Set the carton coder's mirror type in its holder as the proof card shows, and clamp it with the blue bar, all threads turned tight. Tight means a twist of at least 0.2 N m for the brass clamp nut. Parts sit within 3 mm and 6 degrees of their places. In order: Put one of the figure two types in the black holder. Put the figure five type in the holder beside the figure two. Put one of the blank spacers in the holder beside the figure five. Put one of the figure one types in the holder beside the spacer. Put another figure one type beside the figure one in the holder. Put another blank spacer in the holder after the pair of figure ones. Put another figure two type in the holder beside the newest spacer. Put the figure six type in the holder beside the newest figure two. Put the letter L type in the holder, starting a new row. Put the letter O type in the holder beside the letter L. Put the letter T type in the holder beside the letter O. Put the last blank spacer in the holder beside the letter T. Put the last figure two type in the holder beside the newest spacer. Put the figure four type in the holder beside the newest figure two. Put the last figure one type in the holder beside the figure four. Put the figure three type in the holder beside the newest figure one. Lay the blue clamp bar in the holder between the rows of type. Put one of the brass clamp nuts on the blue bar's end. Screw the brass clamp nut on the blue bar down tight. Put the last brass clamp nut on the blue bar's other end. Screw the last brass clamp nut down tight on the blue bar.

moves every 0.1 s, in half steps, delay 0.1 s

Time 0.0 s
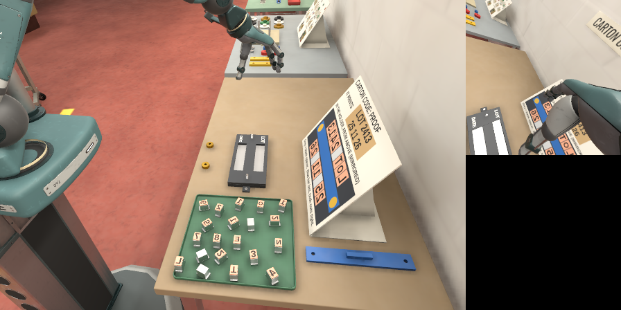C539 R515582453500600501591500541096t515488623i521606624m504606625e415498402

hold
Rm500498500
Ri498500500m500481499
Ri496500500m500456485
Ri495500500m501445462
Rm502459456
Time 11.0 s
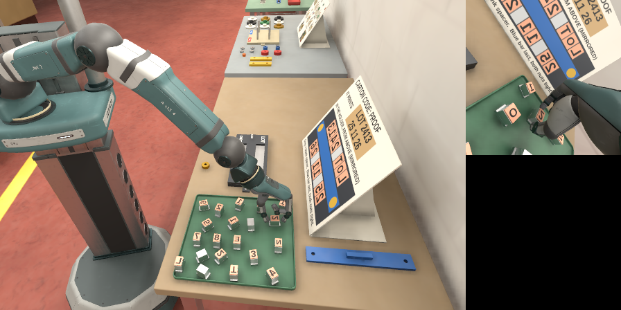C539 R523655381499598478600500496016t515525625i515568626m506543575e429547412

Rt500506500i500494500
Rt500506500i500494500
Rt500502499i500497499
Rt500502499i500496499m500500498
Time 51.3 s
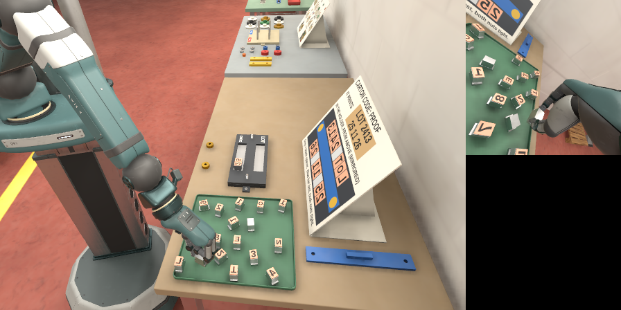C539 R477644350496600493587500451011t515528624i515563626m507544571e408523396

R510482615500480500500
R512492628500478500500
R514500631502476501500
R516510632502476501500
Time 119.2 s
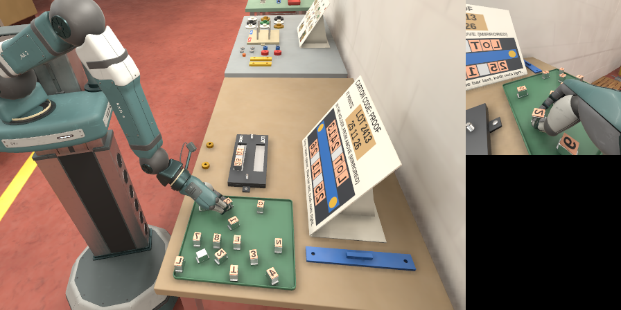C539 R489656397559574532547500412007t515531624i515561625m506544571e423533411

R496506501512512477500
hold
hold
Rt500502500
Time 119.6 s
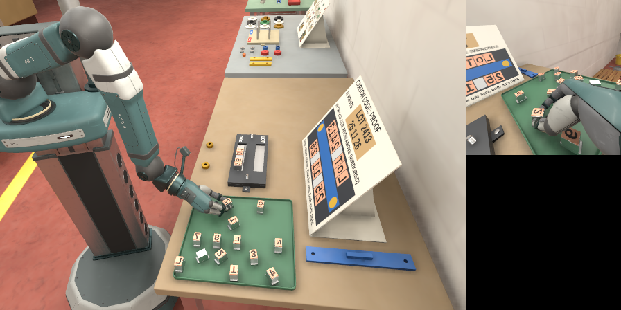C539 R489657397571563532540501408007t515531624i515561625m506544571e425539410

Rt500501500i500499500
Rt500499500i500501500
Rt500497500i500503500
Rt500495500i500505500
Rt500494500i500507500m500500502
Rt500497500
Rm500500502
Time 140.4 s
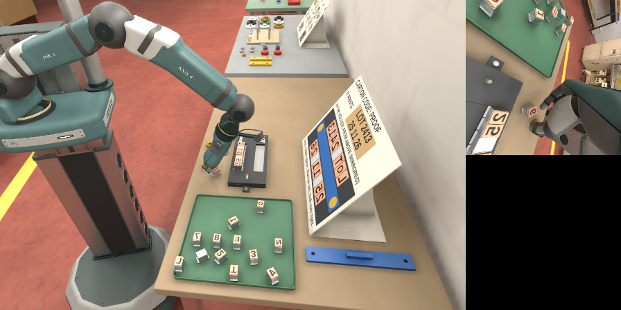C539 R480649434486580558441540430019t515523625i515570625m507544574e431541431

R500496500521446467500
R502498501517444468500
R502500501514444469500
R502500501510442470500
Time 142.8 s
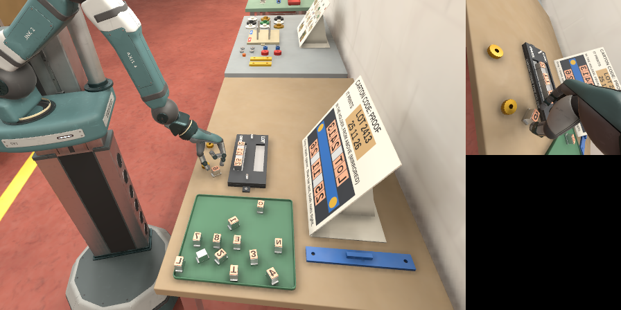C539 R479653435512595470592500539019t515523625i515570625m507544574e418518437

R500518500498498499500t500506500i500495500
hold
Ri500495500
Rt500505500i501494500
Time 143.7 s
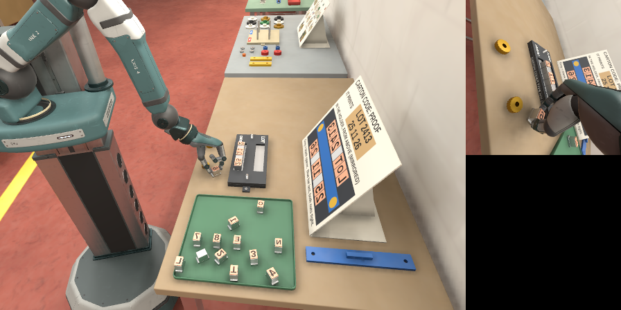C539 R479656435514594469591500540011t515528624i515564625m507544572e420521437

hold
R500502500504504501500
R500502500508510503500
R501502498513516504500
R501500496519524506500
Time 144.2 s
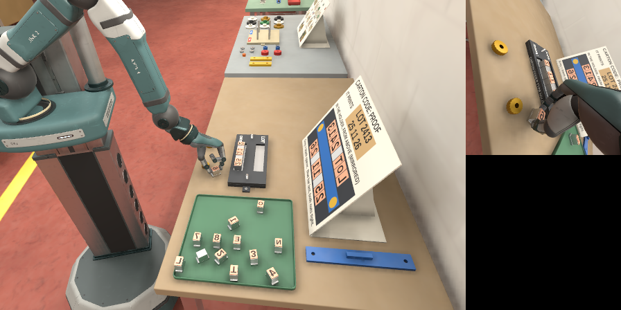C539 R479656435511595472593500536011t515528624i515564625m507544571e420521437

R504500495525532508500
R504500495529540508500
R502502494530544504500
R500502494531544502500
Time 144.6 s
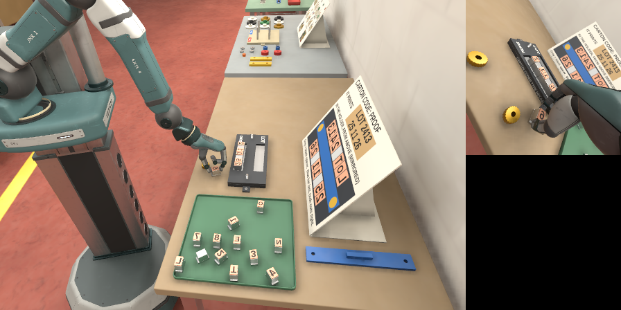C539 R479656435501599488599500512011t515528624i515564625m507544571e420521435

R498502493530544499500
R498502493530544497500
R498502493529544495500
R496504492530542493500
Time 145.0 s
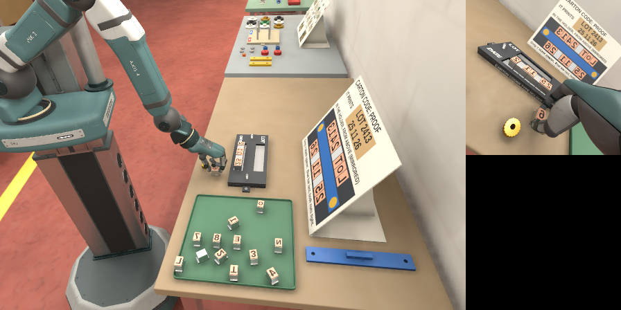C539 R479656435502599510598500481011t515528624i515564625m507544571e420521434

R496504492531542489500
R496504494529538489500
R497504497518524491500
R499502497
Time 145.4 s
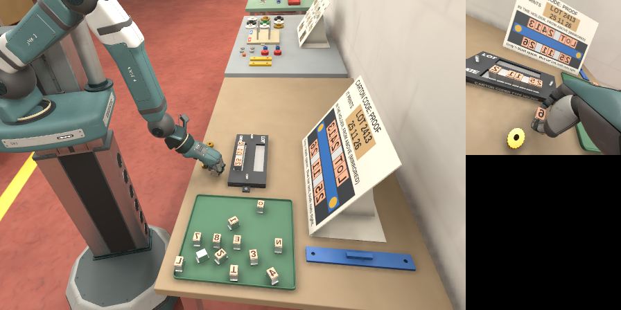C539 R479657434514595528589500454011t515528624i515564625m507544571e421523432

R500490500
R500476500500500500500
R500454500
R503440505500498500500
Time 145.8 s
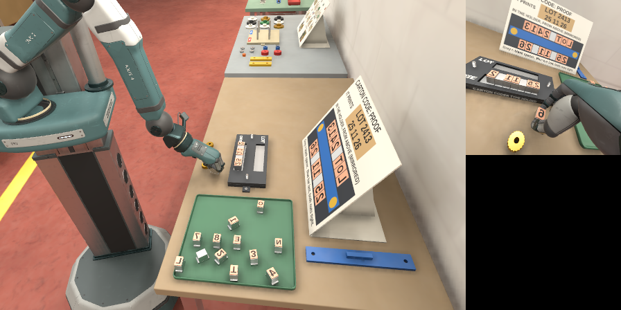C539 R479654434516594529588500453011t515528624i515564625m507544571e420521432

R518444527500492500500
R537460554497486501500
R557478584497478501500
R570490605497474501500
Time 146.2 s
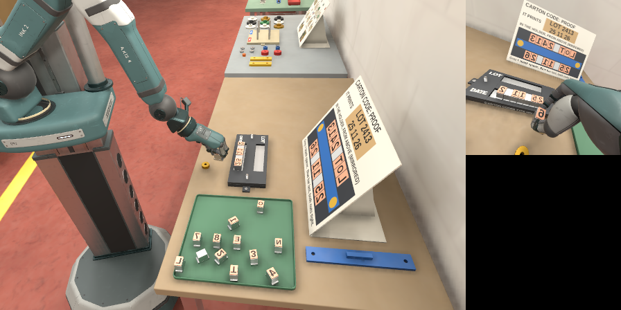C539 R484644442513595529591500459011t515528624i515564625m507544571e415514435

R576496614497474501500
R571498610497476501500t501503500m500500499
R557508588498480499500
R539518561498488499500
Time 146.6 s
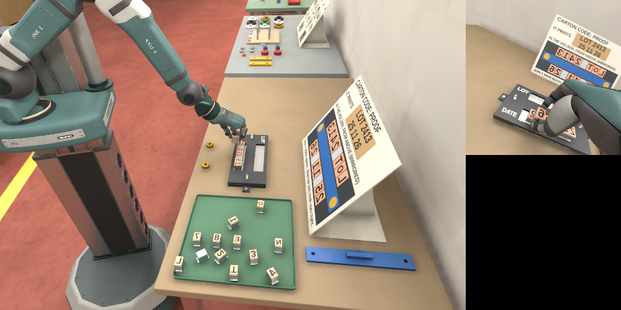C539 R499643463507596528597500475011t515528624i515564625m507544571e418519445

R520530530500494500500
R508534509
R500528500
R499514497
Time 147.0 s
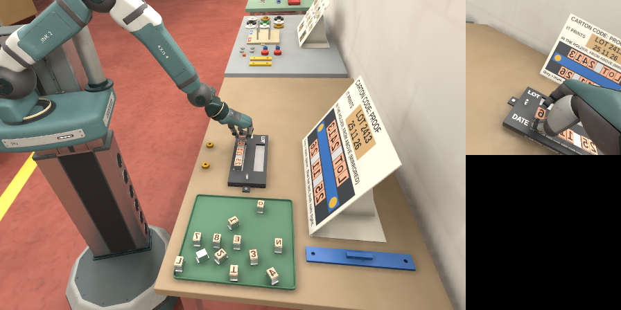C539 R503649469505596528598500479011t516528625i515565625m507544570e423526449

R498504499
hold
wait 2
R497502495
R499504491500502500500
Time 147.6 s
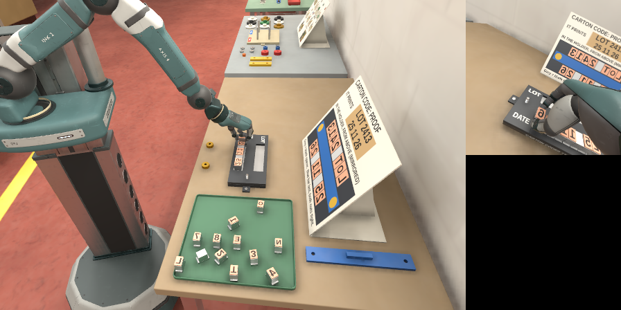C539 R503651469506596528598500479011t516528625i515565625m507544570e423527449

R499508491
R500508494
R497510497
R498512499
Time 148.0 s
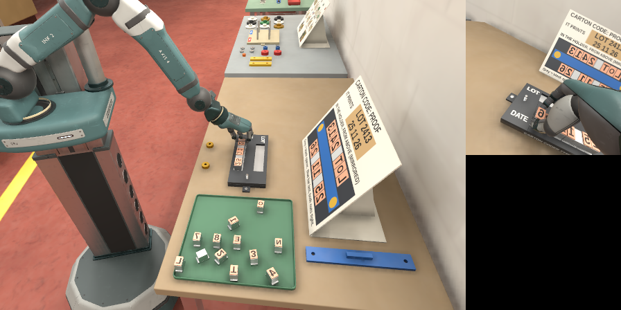C539 R502652467506596528598500478011t516528625i515565625m507544570e424528448

R498512499
R498508499
hold
hold
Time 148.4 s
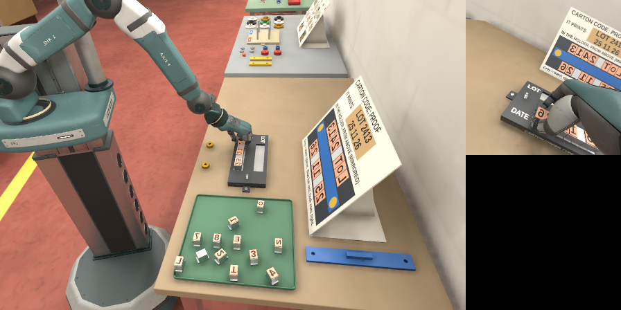C539 R502654467506596528598500478011t516528625i515565625m507544570e425529448

hold
Rt500501500i500499500
Rt500499500i500499500
Rt500498500i500502500
Rt500496500i500504500
Rt500496500i500504500
Rt500496500
Rt500498500m500500502
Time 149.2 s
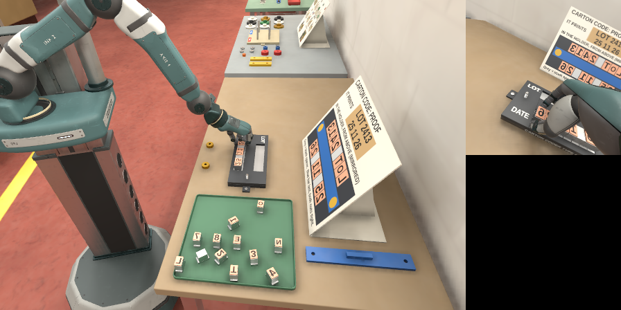C539 R502654467506596528598500478016t516525625i515568625m507544570e425529448

hold
R501492504
R501480509500498500500t499500500m499500502
R496468499501502498500t499499500i500501500
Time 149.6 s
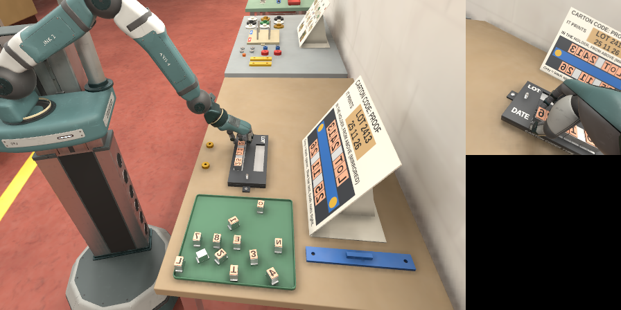C539 R502653468506596528598500479019t516523625i515570626m507544572e425529449

R487464477503508497500
R475470441508518496500m500500501
R461486407510528495500
R455498386511534493500
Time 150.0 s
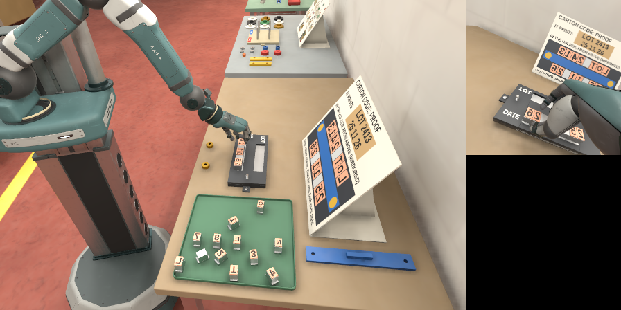C539 R499647460511595531595499470020t515523625i515571626m506544574e421523446

R453502379511536493500
R453504379511536493500
R455504382511536493500
R455504382509536492500
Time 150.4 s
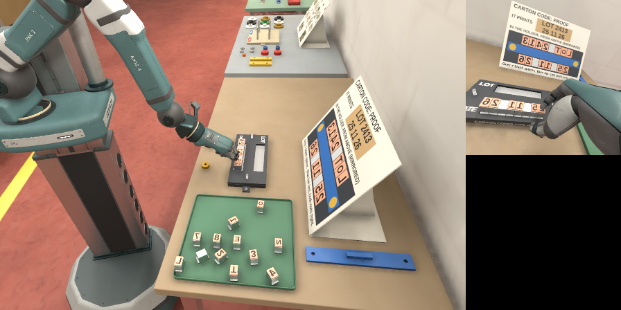C539 R490647436524591534585497447020t515522625i515571626m506544574e419520435

R454504384509536492500
R454504384509536490500
R454504384509536490500
R456504384508536490500
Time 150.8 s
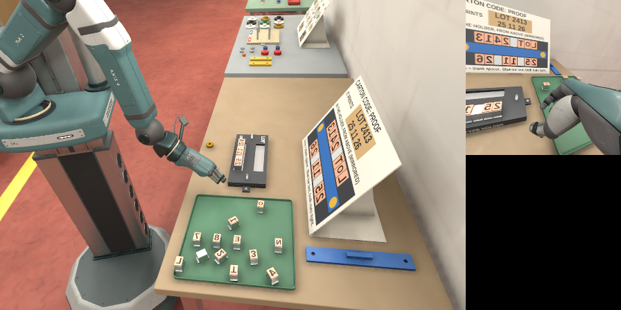C539 R481648413538586532568497427020t515522625i515571626m506544574e417519423

R455502386508536490500
R455502386508538488500
R454504386508538488500
R454504384506536487500
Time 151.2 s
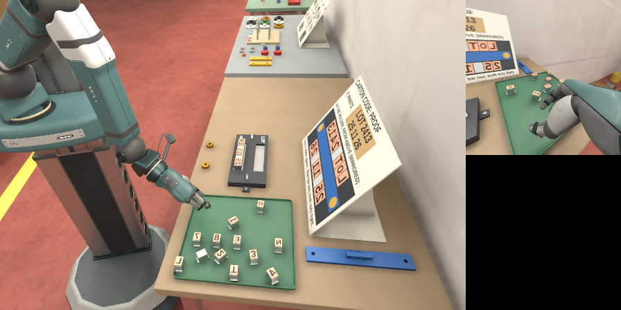C539 R473648391553581526546498411020t515522625i515571626m506544574e414521410

R454504384506536487500
R454502386506536487500
R454504390504534489500
R462504410503526491500
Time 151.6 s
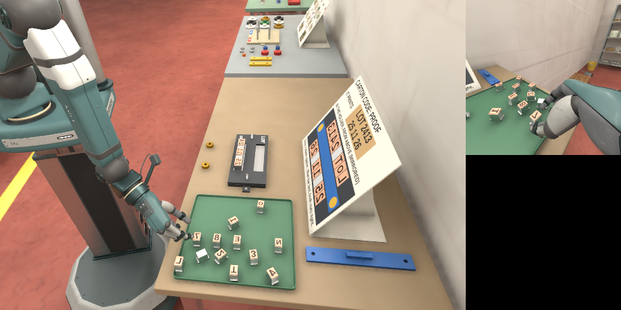C539 R464648368565575515523500403020t515522625i515571626m506544574e410524397

R475502437503518492500
R485500463501510496500
R490500480
R495500490500502500500
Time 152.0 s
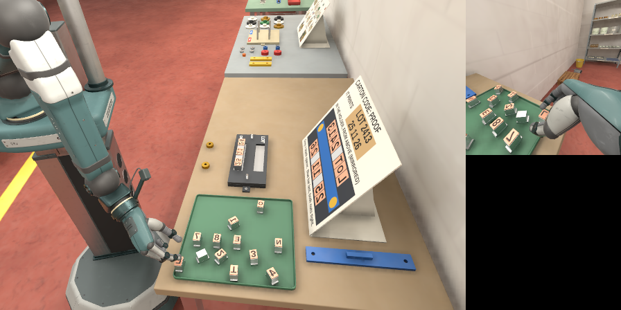C539 R460648356569572508511500401020t515522625i515571626m506544574e406526391

hold
hold
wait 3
R500504494
R500508487500502500500
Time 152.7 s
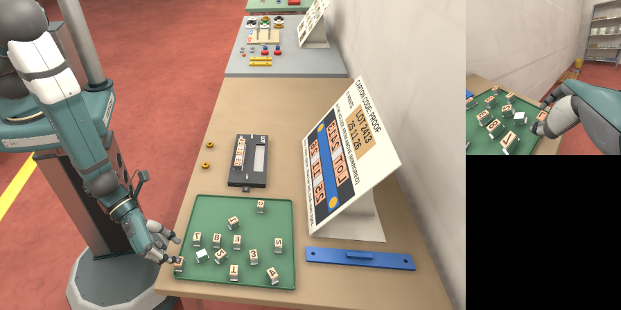C539 R460649355569572508510500401020t515522625i515571626m506544574e406526390

R502516482
R502520480500502500500
R501524485
R498522493
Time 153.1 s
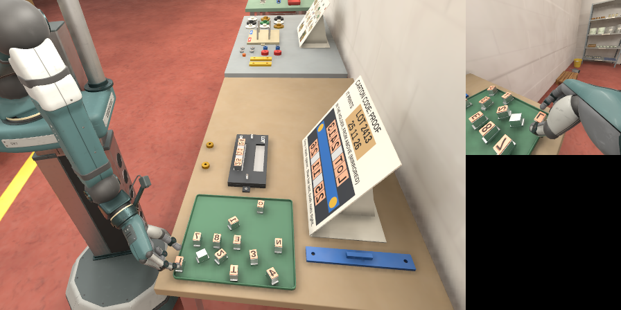C539 R460652352569572507509500400020t515522625i515571626m506544574e407529388

R498516499
R500508500
hold
R498502499
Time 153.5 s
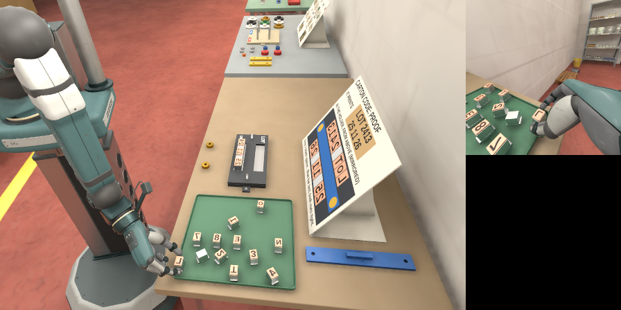C539 R460655351569572506509500400020t515522625i515571626m506544574e408533387

Rt500507500i500494500
hold
Ri500494500
Rt500506500i500494500
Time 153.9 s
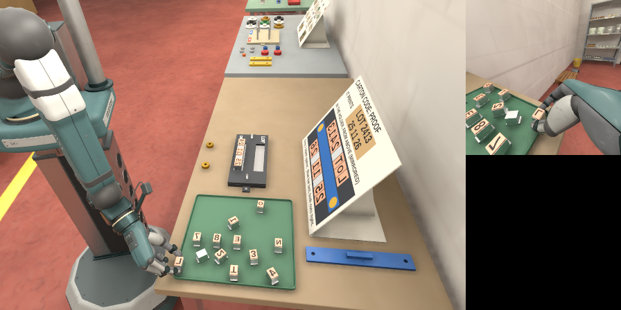C539 R460655351569572506509500400012t515528625i515566626m506544574e408533386

Rt500502499i500497499
Rt500503499i500497499m500500498
hold
Rm500500497
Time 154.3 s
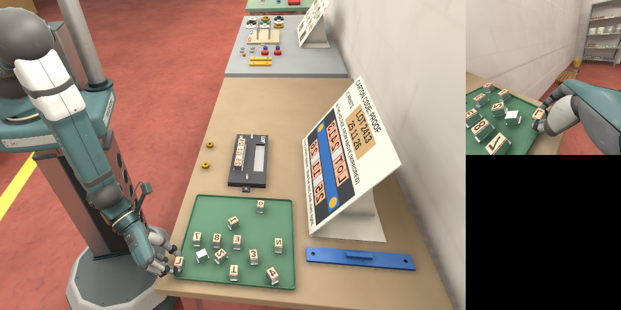C539 R460655351569572506509500400011t515528625i515565626m506544573e408533386

hold
hold
R500490500
R500476500
R499458502
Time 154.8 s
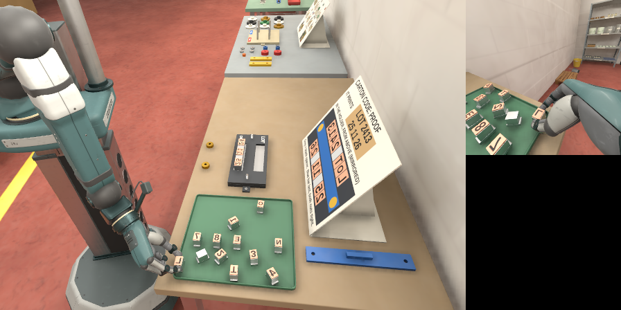C539 R460654351569572506509500400011t515528625i515565626m506544571e407532387

R502444507
R514452528500494500500
R527470553500488500500
R540492583500480500500
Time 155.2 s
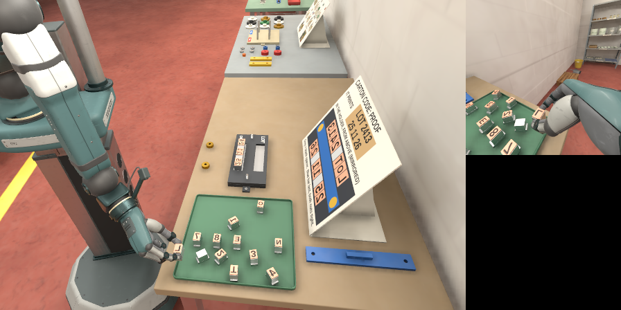C539 R462645355569572508512500401011t515528625i515565626m506544571e405524391

R552506604500476500500
R555512615500474500500
R555514613501474498500
R548514602501476498500
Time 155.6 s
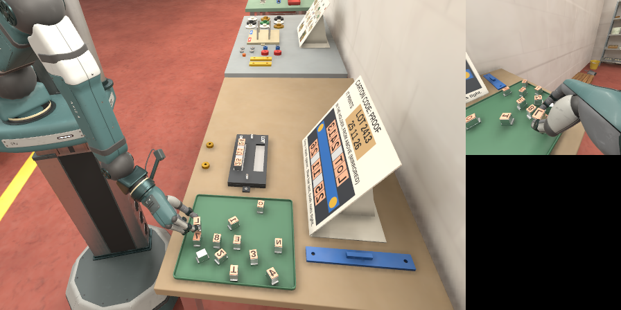C539 R472646376567572519528500404011t515528625i515565626m506544571e411523400

R541516585500480500500
R527520557500486500500
R516526535500492500500
R508530515
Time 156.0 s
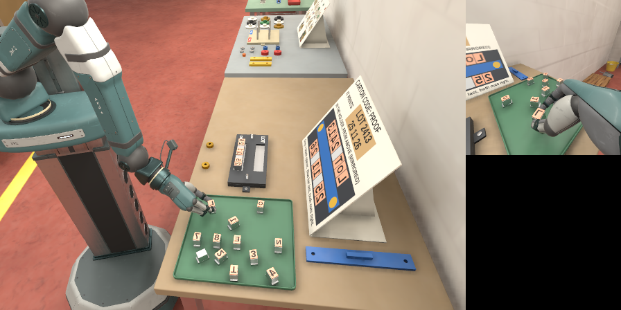C539 R478650391564572527539500408011t515528625i515565626m506544571e417527408

R503530505
R499522502
R499512502
R500502500
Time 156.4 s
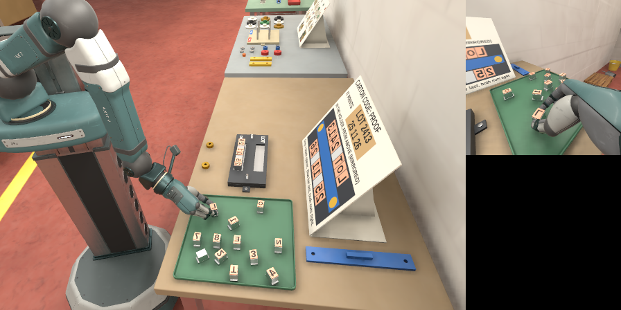C539 R479655392564572528540500409011t515528625i515565626m506544571e421532407

hold
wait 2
R500500500499498504500
R502502501497496508500
R502500501493490515500
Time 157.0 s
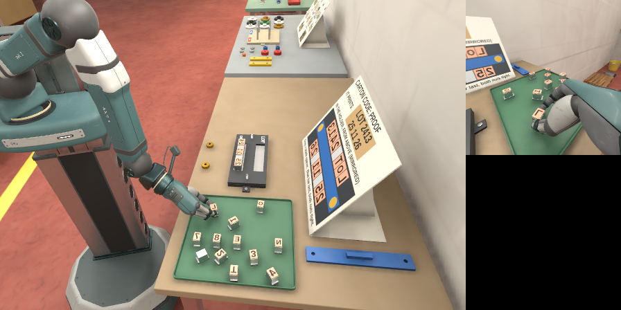C539 R479655392563572528541500409011t515528625i515565626m506544571e421532407

R504498499489486520500
R504498499485480527500
R506498500484476530500
R506498502482472530500
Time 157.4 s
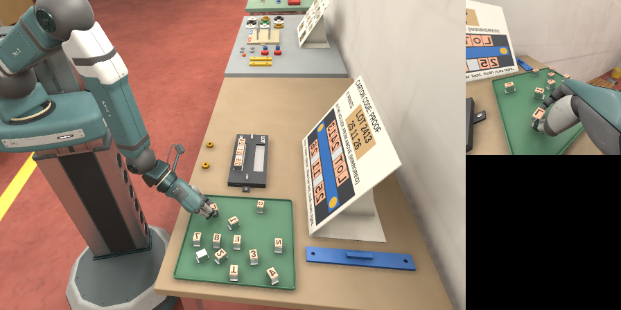C539 R480655392550582528549499413011t515529625i515565626m506544571e419528408

R506498502480468527500
R506498502479466527500
R506500502479466525500
R506500502479464520500
